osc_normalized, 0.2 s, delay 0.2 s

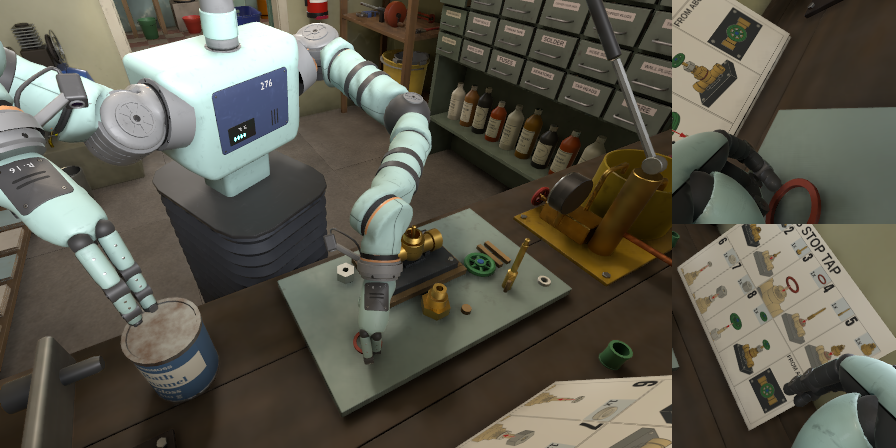R 393 -407 295, 0 0 -100, 100 0 0, 81, tips 13 -10 103, 18 89 104, 3 90 105. L 519 -180 22, 0 0 -100, -59 81 0, 23, tips 13 -15 91, 13 -64 91, 5 -36 59. Base. Camera 679 -439 533, -49 58 -66, 77 63 -2

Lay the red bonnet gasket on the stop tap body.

[0.000, 0.000, 0.000, 0.000, 0.000, 0.000, -1.00, 0.000, 0.000, 0.000, 0.000, 0.000, 0.000, 0.000, 0.000, 0.000, -0.012, 0.060, 0.096, 0.000, 0.000, 0.000, 0.49, 0.000, 0.000, 0.000, 0.000, 0.007, 0.001, 0.000, 0.000, 0.000, 0.000, 0.000, 0.000]
